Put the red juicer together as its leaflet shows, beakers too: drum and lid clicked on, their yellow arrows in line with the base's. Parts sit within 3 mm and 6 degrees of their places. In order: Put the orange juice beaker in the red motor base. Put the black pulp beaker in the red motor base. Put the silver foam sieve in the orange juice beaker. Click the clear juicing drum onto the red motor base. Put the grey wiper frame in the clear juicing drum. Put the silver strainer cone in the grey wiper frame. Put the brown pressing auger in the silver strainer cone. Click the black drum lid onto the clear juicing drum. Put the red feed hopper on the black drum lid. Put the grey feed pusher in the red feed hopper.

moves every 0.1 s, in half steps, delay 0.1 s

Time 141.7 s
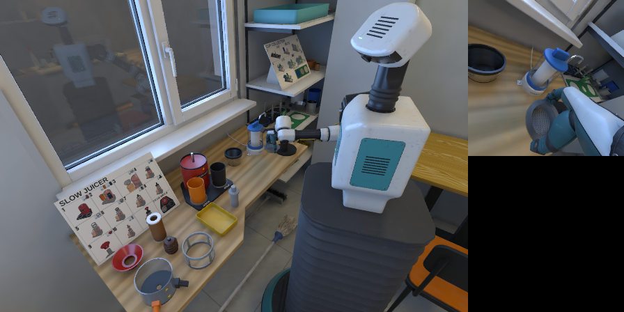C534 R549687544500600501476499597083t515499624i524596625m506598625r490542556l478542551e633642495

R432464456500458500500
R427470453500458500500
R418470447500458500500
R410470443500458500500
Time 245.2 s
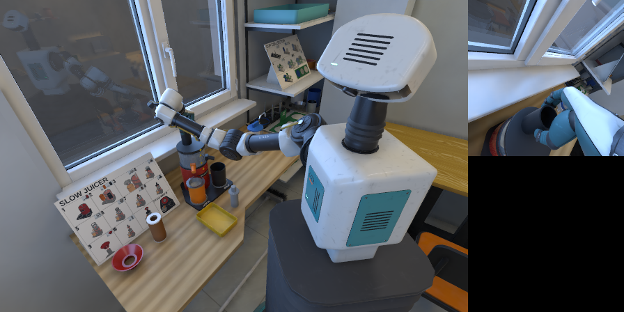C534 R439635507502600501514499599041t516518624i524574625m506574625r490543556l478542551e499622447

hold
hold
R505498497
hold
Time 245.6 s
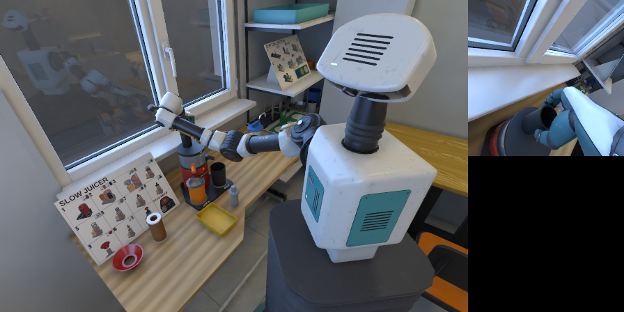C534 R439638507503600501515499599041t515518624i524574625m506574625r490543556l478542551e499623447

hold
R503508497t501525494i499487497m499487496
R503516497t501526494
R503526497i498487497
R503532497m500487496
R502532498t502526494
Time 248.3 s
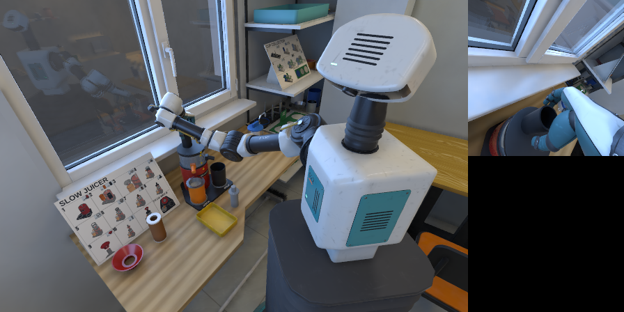C534 R439639507503600501515499599067t515505625i523588625m506587625r490540562l478539556e499623447

Rr500500502l501500502
Rr500500502
Rl500500502
hold
R503478497l500500501
R503448497
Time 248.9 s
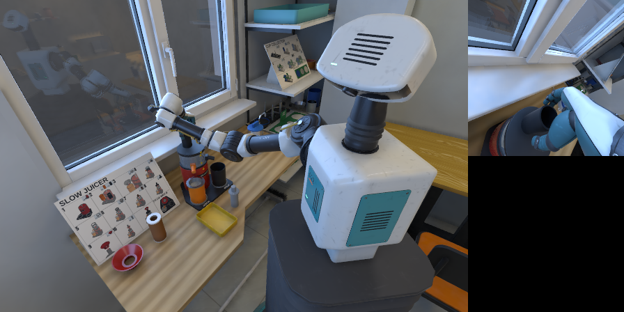C534 R439639507503600501515499599066t515506625i523588625m506587625r490540566l478539559e499623447

R498422491502498502500t500510500i500488500m500488500
R492412482501492504500
R480434463503482505500t500510500i500489500m500488500
R468472442503474505500t500508500
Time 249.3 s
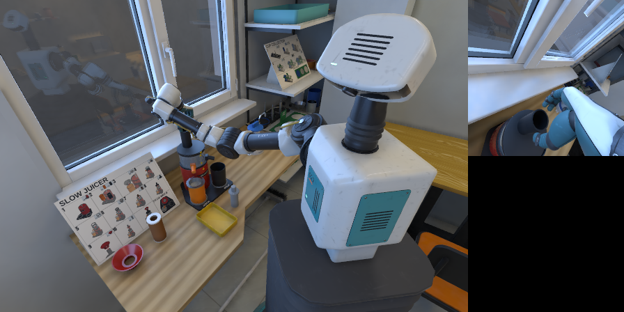C534 R438629506502600501514499599054t515511625i523581626m506580626r490540566l478539559e496618446

R457506427505468503500t499503500i500496500
R452520424506462501500t499503500
R449524419506458501500t500504499i500496500m500498499
R444528412505458503500t500502500i501500500m501500500
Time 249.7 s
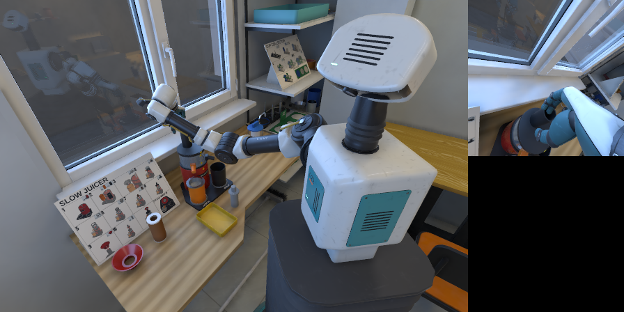C534 R430626494499600505492495600037t515520625i523572625m506572626r490540566l478539559e494623441

R443530405505460503500i500501500m500501500
R443534399506460501500t500499500m500501500
R447538398506460501500
R452542395503460503500
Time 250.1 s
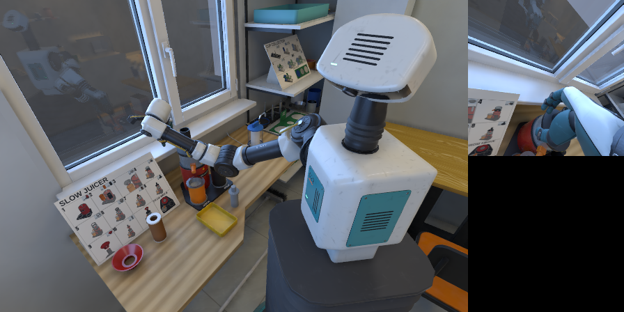C534 R419632477497600508466491593035t515522625i524572626m506572625r490540566l478539559e493630431

R460544395503462503500
R464548394503462503500
R470550395505460505500
R475552394503458507500
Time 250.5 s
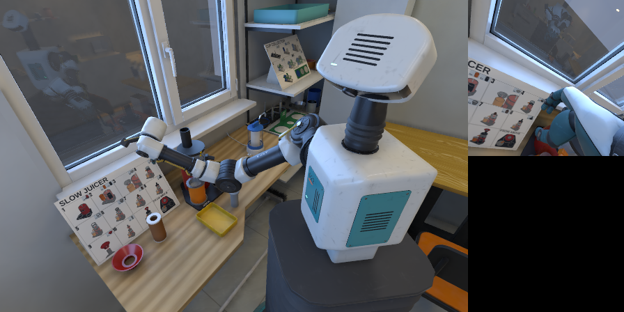C534 R410641456493599510443488581036t515521624i523572626m506572625r490540566l478539559e494638419

R481554393503458507500
R483554392503460505500
R487556393503460505500
R492558392503460507500
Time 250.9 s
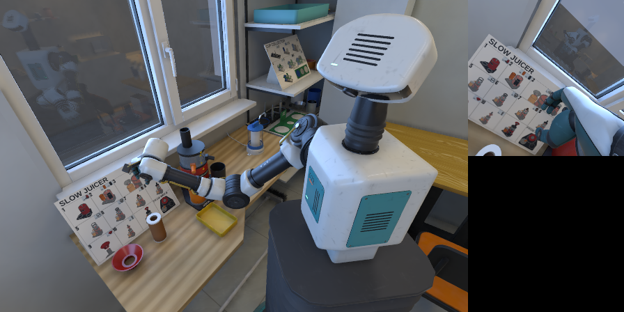C534 R405652436487599509423484562036t515521624i523572626m506572625r490540566l478539559e500647407

R495558394503460507500
R497558397503460507500
R495558405503460507500
R497558413503458507500
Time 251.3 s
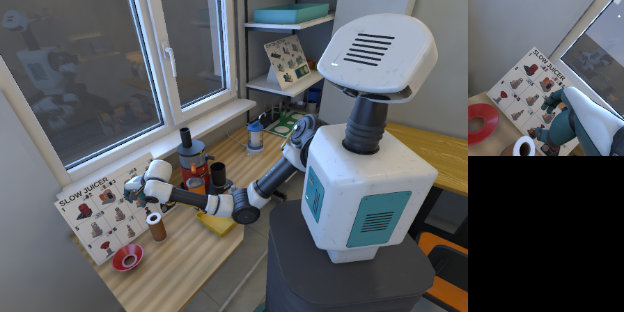C534 R403664416481598507410480539036t515521624i523572626m506572625r490540566l478539559e507653396

R498558420501460504500
R497562423501464504500
R497574430501466504500
R499590440501468506500
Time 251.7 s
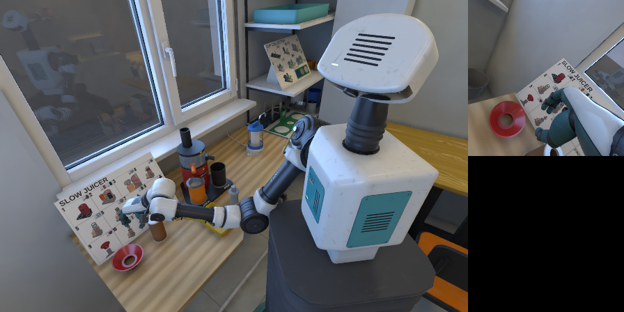C534 R402676399477597503404477514036t515521624i523572626m506572625r490540566l478539559e512657390

R501596459499470506500
R500592482499472506500
R502568498499480504500
R502534502500490502500
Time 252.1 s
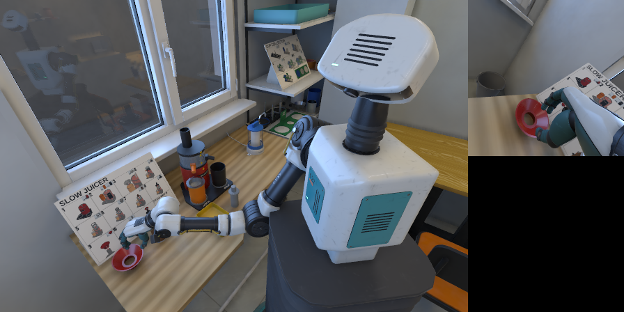C534 R401694390474596498404473494036t515521624i523572626m506572625r490540566l478539559e516659389

hold
hold
hold
hold
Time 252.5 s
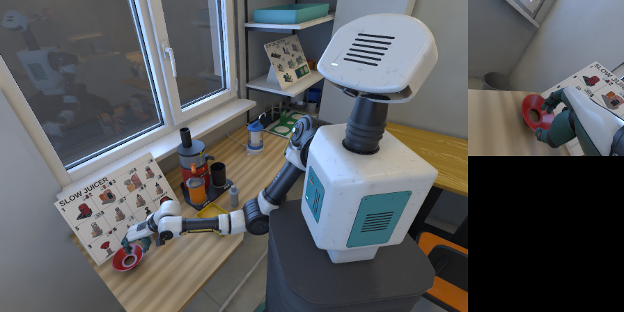C534 R401699391473596497404473489036t515521624i523572626m506572625r490540566l478539559e516659391

R502496500
hold
R502494500
hold
hold
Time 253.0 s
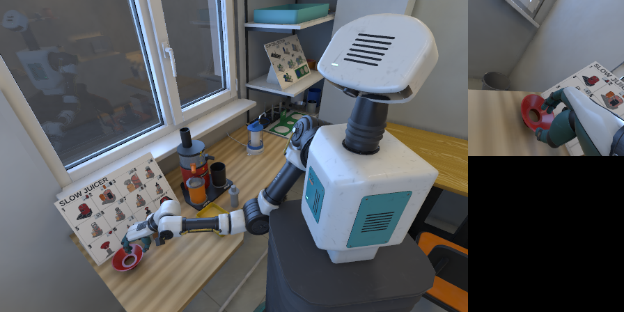C534 R401698391473596497404473489036t515521624i523572626m506572625r490540566l478539559e516659391

hold
R500522498
R498546498t500505500i500495500m500495500
R493558496i500498500m500498500
R486550497i500496500m500496500
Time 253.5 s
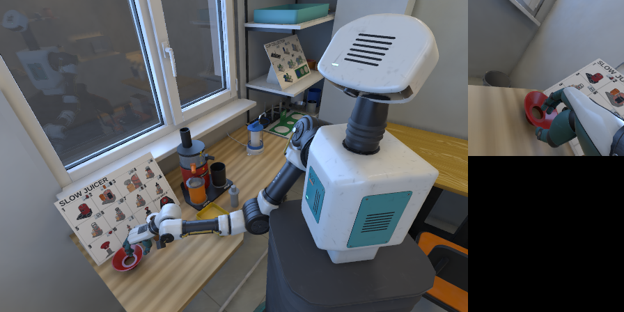C534 R401704391473596497404473489031t515524624i523570626m506570625r490540566l478539559e516659391

R480544496t500504499i500497499
R479540495t501509498i500494499m500495499r500500497l501501498
R484522496t500499500i501500500m500499500r500501500l501500500
Rt500497501i500502501r500500501
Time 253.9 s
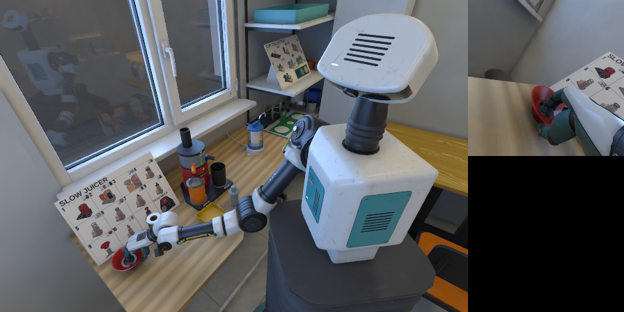C534 R397713390473596497404473489022t515529624i523566625m506566625r490540565l479539559e511656391

R500498498m500502501
Rt500503500i500495500m500496500
Rt500505500m500495500
R502496498t500505500i500494500m500495500
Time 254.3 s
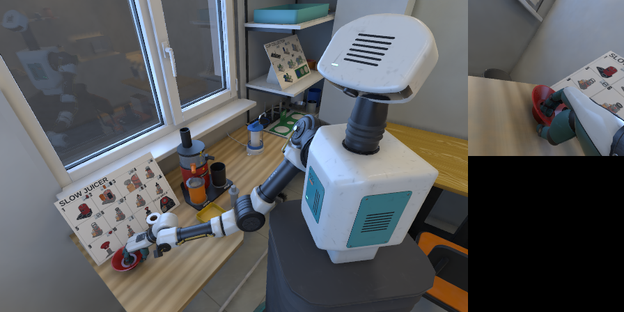C534 R396714390473596497404473490021t515529624i524564626m506564625r490540566l479539559e509655391

Rt500499500i500499500m500495500
Rt499500500i500498500m500499500
Rt500506499i499496499m500498499r500500499
Rt501513497i499494498m500496498r500500497l500500498
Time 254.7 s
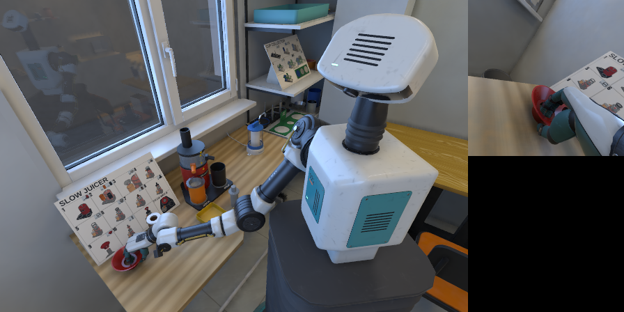C534 R396714390473596497404473490018t515529624i524563626m506561626r490540566l479539559e509655391

Rt502515495i499492497m500494497
Rt501510497m500494497r500500497l501500497
Ri499493498m499493497r500500497
Rm499494498r500500497l501501497
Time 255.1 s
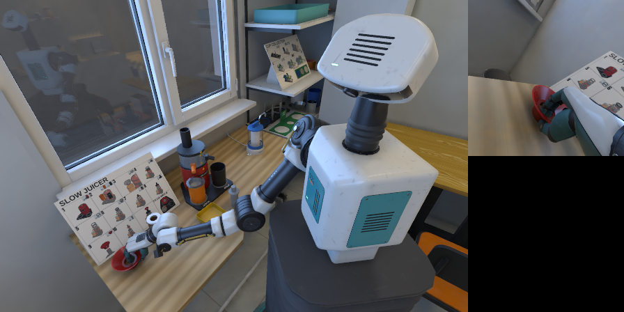C534 R396714390473596497404473490008t516536623i523559625m507559624r490540563l479539557e509655391

Rr500500497
Rt501509497r500500497l500500498
Rr500501497l500500498
R502490498501500506500
R504478499499500514500
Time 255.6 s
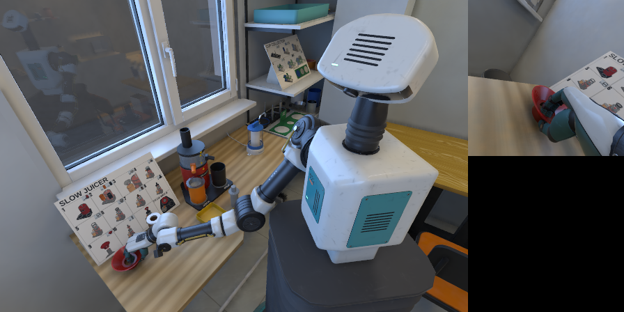C534 R396714390473596497404473489008t516536623i523559625m506559625r490540559l479540553e509655391

R505462497498500518500r499501499l500501499
R504446499498500518500
R504430509499502512500
R504414528t500509497r500501499l500501499
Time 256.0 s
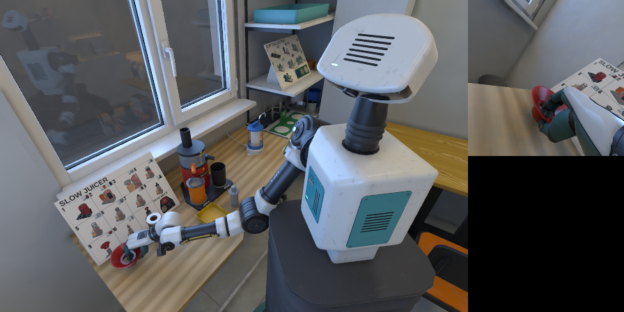C534 R396710390465593496407464490008t515536623i523559625m506559625r490541557l479540552e514658391

R503400544500504502500
R502394554500506500500
R503396558500508500500
R505396559500510500500
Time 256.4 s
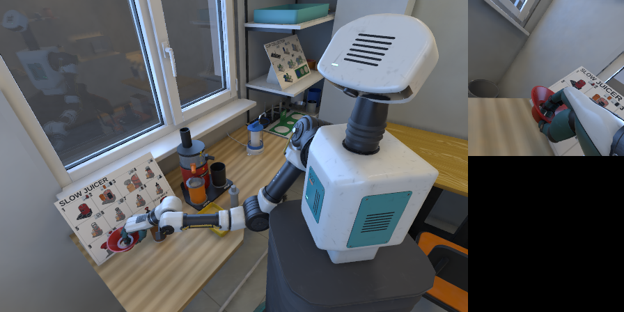C534 R396691398461592496408461492008t515536623i523559625m506559625r490542556l478542551e516660396

R505396559500510500500
R503396560502510500500
R503398560502508500500
R503398560500508500500
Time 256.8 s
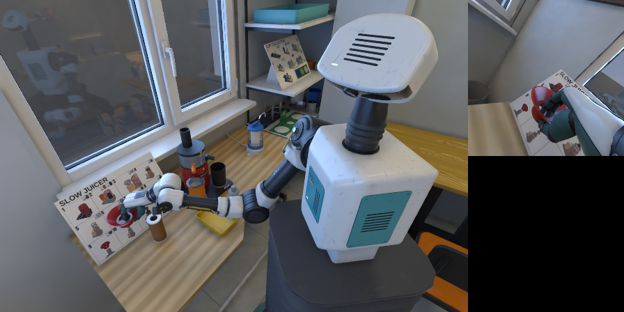C534 R397672410461592499408461498008t515536623i523559625m506559625r490542556l478542551e514658404

R505400561500508500500
R505396561500508500500
R505400561500508500500
R503396560500508500500
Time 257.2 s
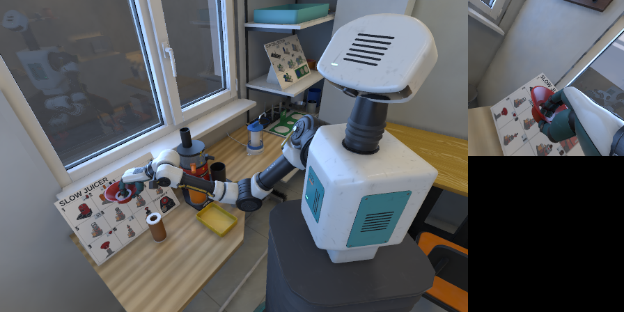C534 R397653422461592501408461503008t515536623i523559625m506559625r490542556l478542551e509654414

R505396561500508500500
R505396561500508500500
R506404557500506500500
R504418548500506500500
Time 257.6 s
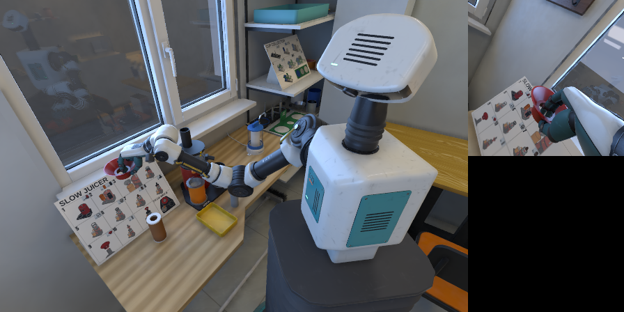C534 R397634434461592503408461508008t515536623i523559625m506559625r490542556l478542551e503645424

R505440534
R502466517
hold
hold
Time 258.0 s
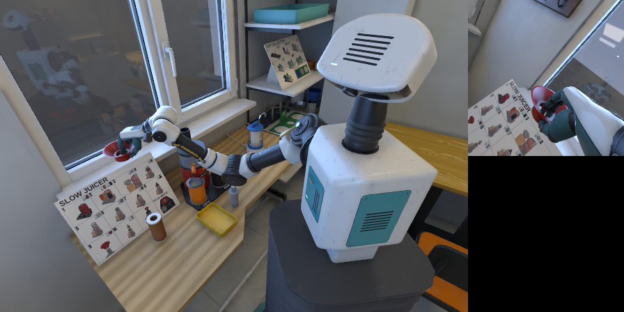C534 R398622442461592504409461511008t515536623i523559625m506559625r490542556l478542551e499638430

hold
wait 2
R505496497
hold
hold
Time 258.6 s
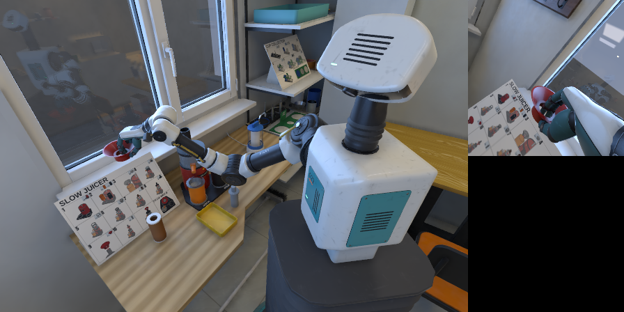C534 R398622442461592504409461511008t515536623i523559625m506559625r490542556l478542551e499638430

hold
B500500499
B499499491
B497496475
B495493457
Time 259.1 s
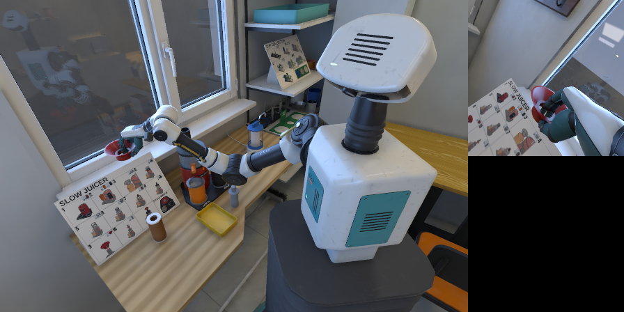C534 R399622445461592505409461512008t515536623i523559625m506559625r490542556l478542551e500639430

B493491443
B491489435
B490489431
B491489434
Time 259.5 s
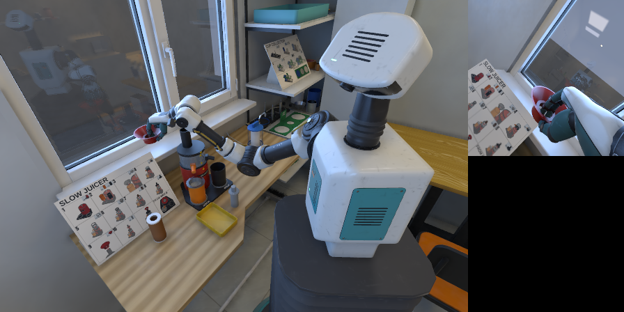C534 R420622475462592511412461527008t515536623i523559625m506559625r490542556l478542551e515639443

Rt502509497i500495498m500494497r500501499 B493491443
B495493457
B497496474
hold
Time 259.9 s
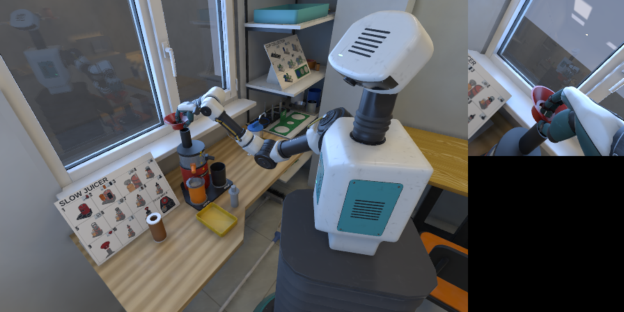C534 R442622498464592516417461540008t515536623i524559625m507558624r490543556l478542551e532639453

hold
hold
hold
hold
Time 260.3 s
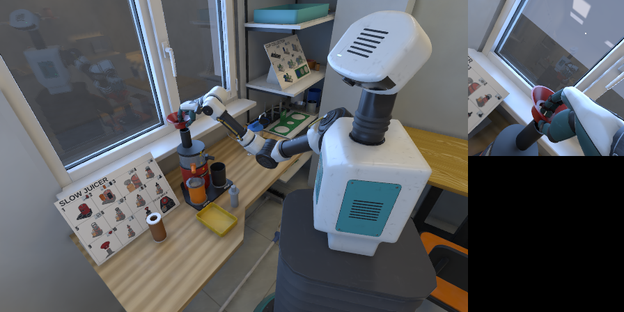C534 R443622499465592517417461540008t516536623i524559625m507558624r490543556l478542551e534639454

hold
hold
R501496496
hold
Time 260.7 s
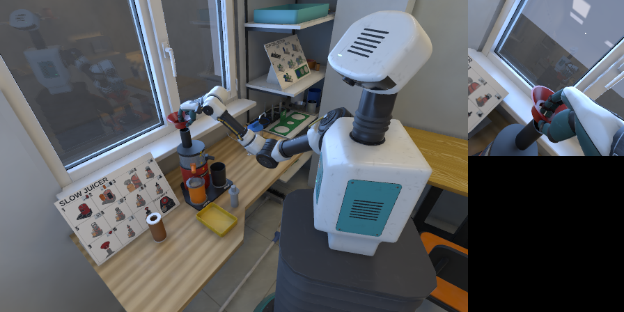C534 R443622499465592517417461540008t516536623i524559625m507558624r490543556l478542551e535639454

hold
hold
R507498516498504498500
R511502531497508497500
R512516529494508499500
